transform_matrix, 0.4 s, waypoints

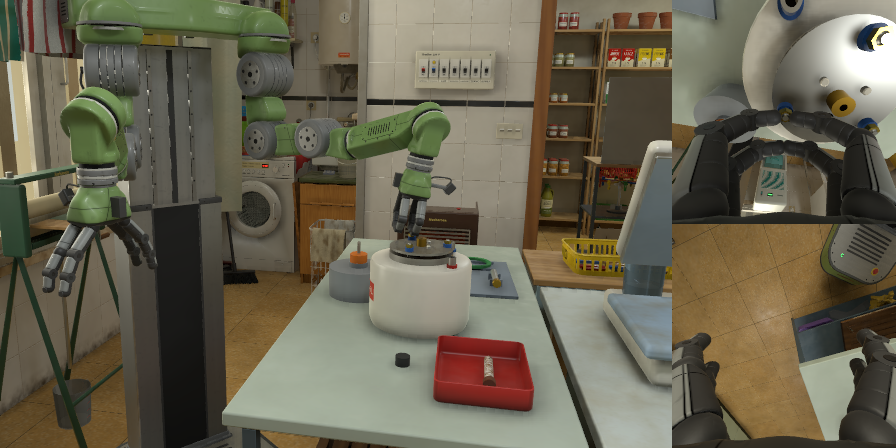R 511 -379 206, 0 -1 -100, -38 92 -1, 126, tips 19 -86 139, 18 86 140, -18 86 139, -18 -86 139. L 524 283 188, -11 -15 -98, 79 -61 0, 8, tips 18 13 130, 18 -11 131, -18 -6 130, -18 6 130. Base. Camera 1479 -674 503, -76 61 -21, 62 78 1
right matrix: -0.924 -0.382 0.000 0.511 -0.382 0.924 -0.007 -0.379 0.002 -0.007 -1.000 0.206; gripper: 0.126; thumb: 0.019 -0.086 0.139; index: 0.018 0.086 0.140; middle: -0.018 0.086 0.139; ring: -0.018 -0.086 0.139
left matrix: 0.601 0.791 -0.113 0.524 0.777 -0.612 -0.147 0.283 -0.185 0.000 -0.983 0.188; gripper: 0.008; thumb: 0.018 0.013 0.130; index: 0.018 -0.011 0.131; middle: -0.018 -0.006 0.130; ring: -0.018 0.006 0.130
base: 0.000 0.000 0.000

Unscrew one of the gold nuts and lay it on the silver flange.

right matrix: -0.924 -0.382 0.000 0.511 -0.382 0.924 -0.007 -0.379 0.003 -0.007 -1.000 0.207; index: 0.018 0.086 0.139
left matrix: -0.251 0.967 0.053 0.540 0.950 0.256 -0.181 0.280 -0.188 0.005 -0.982 0.187; gripper: 0.000; thumb: 0.018 0.010 0.128; index: 0.018 -0.003 0.126; middle: -0.018 -0.001 0.127; ring: -0.018 0.002 0.127
